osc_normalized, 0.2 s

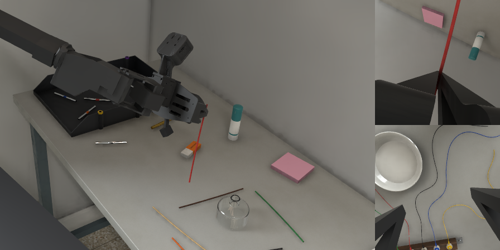R 314 -725 209, -4 4 -100, 8 100 4, 66. L 469 -28 213, 86 -19 -47, 12 98 -18, 2. Camera -118 -470 665, 65 52 -55, 67 -73 9

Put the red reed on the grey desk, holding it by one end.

[0.000, 0.000, 0.000, 0.000, 0.000, 0.000, -1.00, 0.015, 0.229, -0.063, -0.030, 0.282, 0.145, 1.00]
